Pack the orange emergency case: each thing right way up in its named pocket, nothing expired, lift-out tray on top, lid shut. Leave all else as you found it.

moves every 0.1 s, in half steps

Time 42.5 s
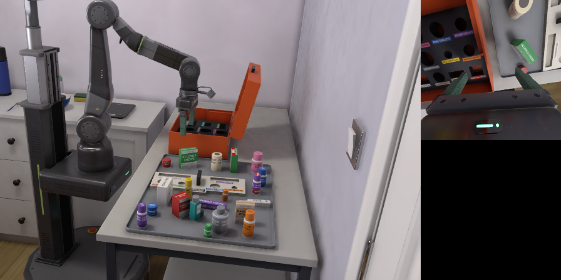C522 R487645618500600500479500402110e406544633

hold
R500496500
R500484500e500484500
R498470501e500468500
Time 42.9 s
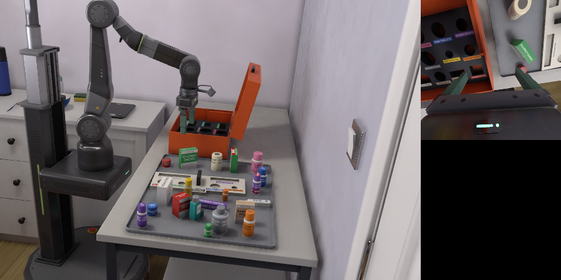C522 R487642618500600500479500402110e406543634

R498456501e498458501
R500448500e496458500
R500450500e497458499
R497456499e498458501
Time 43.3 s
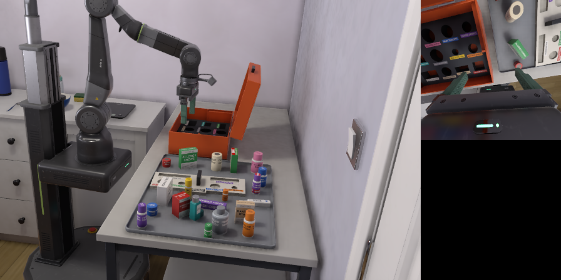C522 R487632619500600500479500402110e405534633

R497458499e500458500
R500456500e500458500
R500460500e500458500
R498462501e500458500
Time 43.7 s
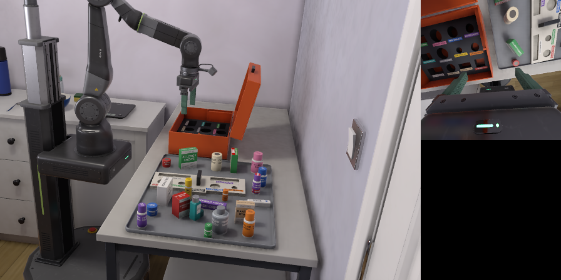C522 R487623618500600500479500402110e405525633

R497460499e500458500
R500458500e500458500
R500466500e504460500
R500478500e507468501
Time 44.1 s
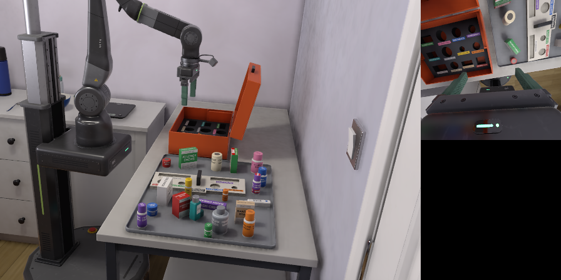C522 R487615619500600500479500402110e405516633

hold
hold
hold
hold
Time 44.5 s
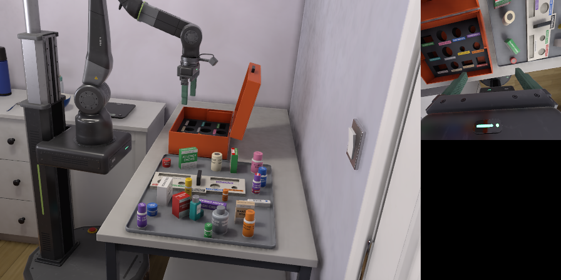C522 R487615618500600500479500402110e406514634

hold
R495492482500500500460
R491484459500498500460
R485484428500498500460
R481488405500498500460
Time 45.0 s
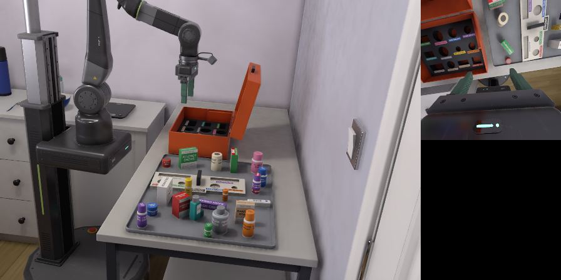C522 R485613610500600500480500402074e405514632

R477494391500498500464
R478496388
R478498388
R478498388498498501500
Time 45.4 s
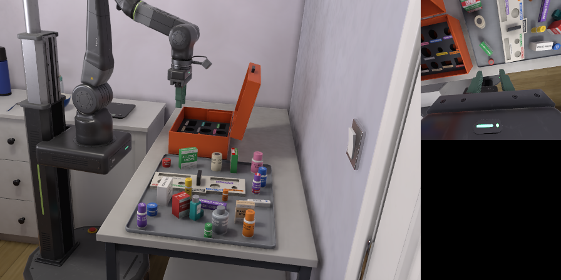C522 R480612587500600501481501402038e408515628

R477500387
R477500387497498499500
R477500387499498498500
R476500389
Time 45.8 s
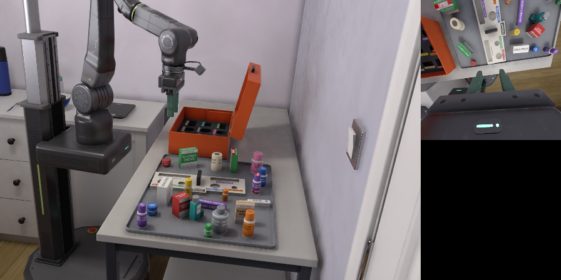C522 R476612562501600501483501401038e414516620

R478500388498498501500
R478500388
R476500389498498501500
R476500389
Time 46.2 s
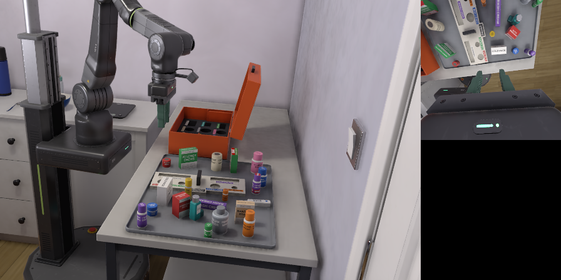C522 R471612538500600501484501401038e420520608

R477502391498498501500
R477508391
R479522395499498498500
R479536399499496498500
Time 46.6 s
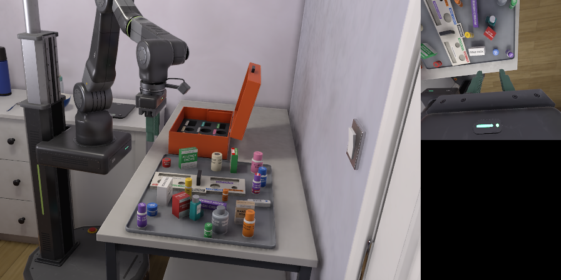C522 R466614514500600501486501401038e425527592

R482556411
R485574426498498501500
R489590444498498501500
R493596463497498499500
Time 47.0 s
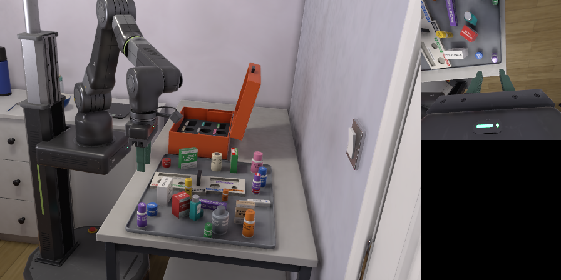C522 R463630497500600501488501401038e430537576

R494590481497498499500
R496576493
R498554501
R499536503
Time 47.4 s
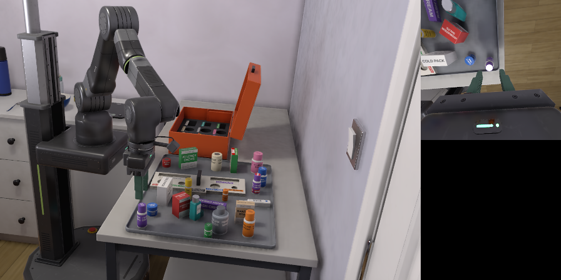C522 R462647494500600500489500401038e433544570

R499516503
R499504503500498500500
hold
hold
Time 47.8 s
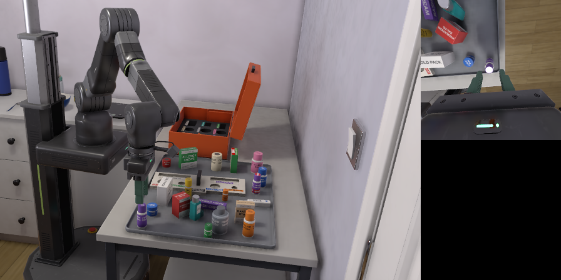C522 R463649494500600500490500401038e434545569

hold
hold
R498496504
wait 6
R497512506
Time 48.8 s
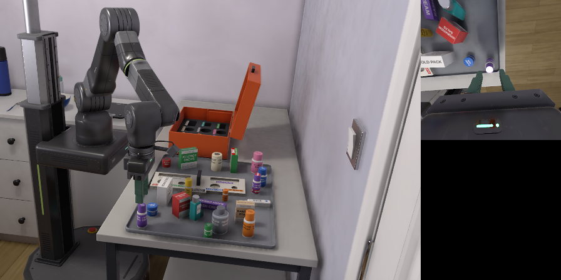C522 R463649494500600500490500401038e434544569

R498526508
R499534507
R500534504
R498530504
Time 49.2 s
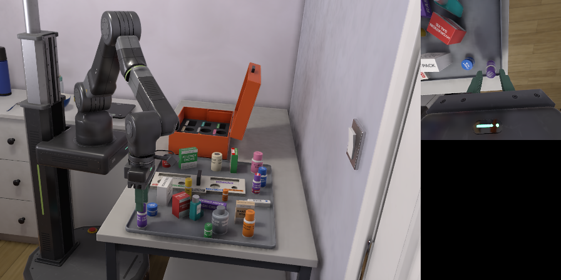C522 R463657495500600500490500401038e435546568

R498524504
R498512501
hold
hold
R499498503500502500496
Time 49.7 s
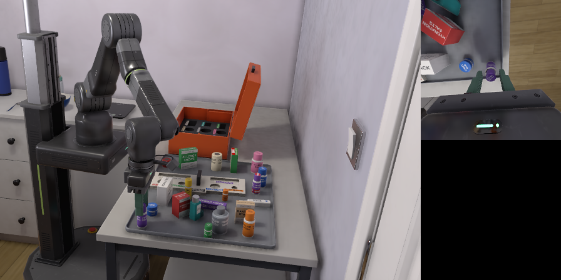C522 R462660495500600500490500401038e436548567

hold
hold
hold
hold
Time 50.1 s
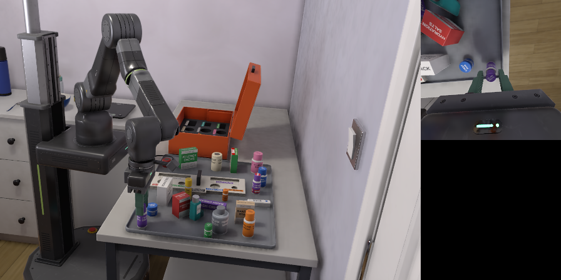C522 R463660495500600500489500401034e436548567

R498498504499500498496
hold
R498496501500500500496
hold
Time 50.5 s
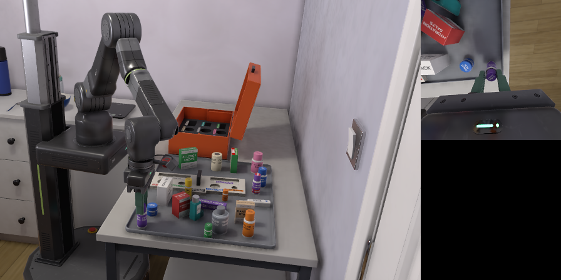C522 R462660495500600500489500401026e436548567

R498498501500500500496
hold
R499498503500500500496
R499498503
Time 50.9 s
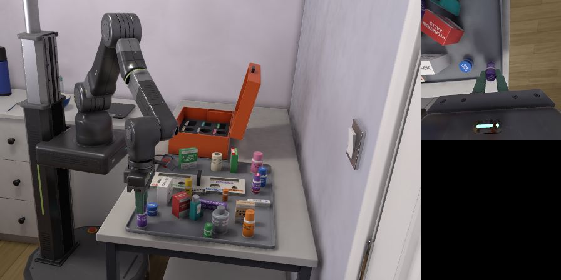C522 R462660495500600500489500401021e436548567

hold
hold
R499498503500500500496
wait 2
R498478501
R499454503
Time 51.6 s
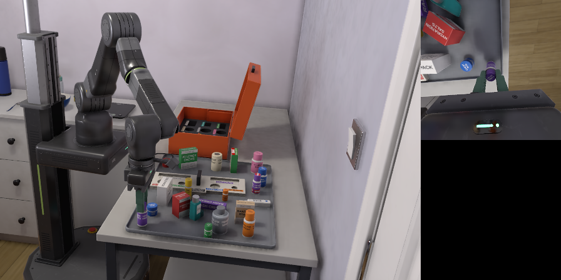C522 R463657495500600501489501401021e435547567

R499424507
R503404517
R509396532
R519402549
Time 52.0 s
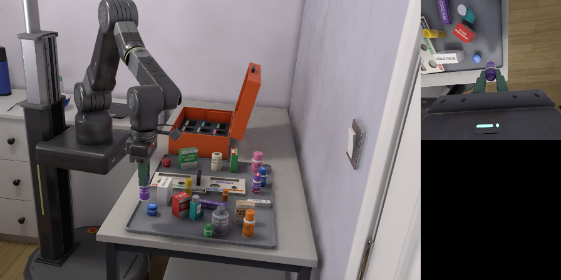C522 R464637500500600500489500401021e432539575

R525418569
R531436583
R536456595
R538472600
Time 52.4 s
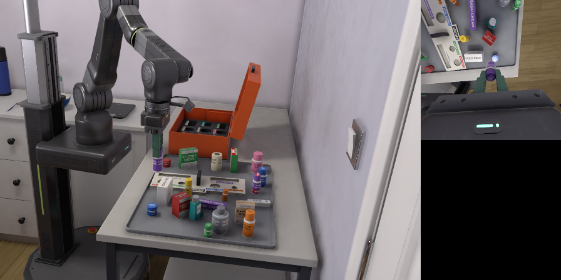C522 R471625518500600500489500401021e429530590

R539486602
R540492604
R541496605
R540498606
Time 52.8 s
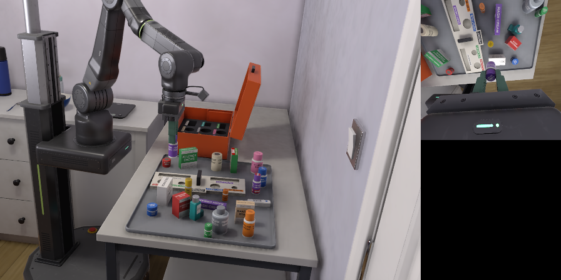C522 R480624540500600500489500401021e428524603

R540498606
R540498604
R540498604
R540498604
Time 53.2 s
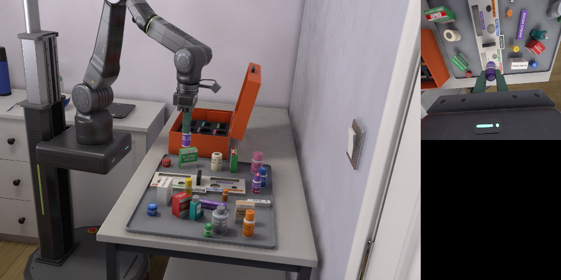C522 R490624562500600500489500401021e427521613

R540498604
R539498605
R539498605
R540498604
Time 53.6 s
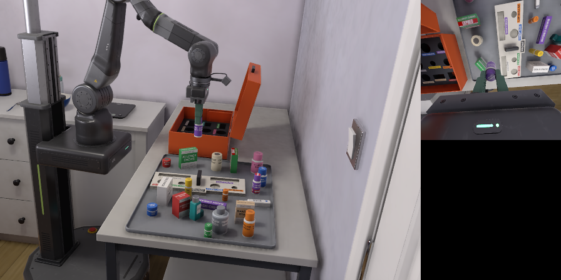C522 R498624585500600500489500401021e427520622

R540500604
R540500604
R540502604
R540508604
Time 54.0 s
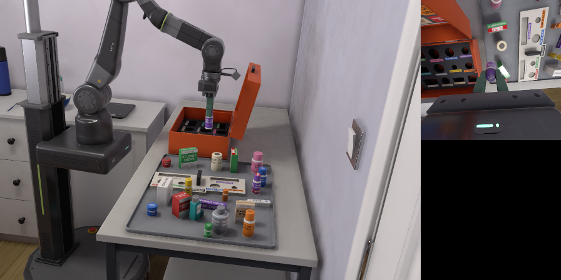C522 R508624607500600500489500401021e430520629

R538520600
R538530596
R533548582
R525564564
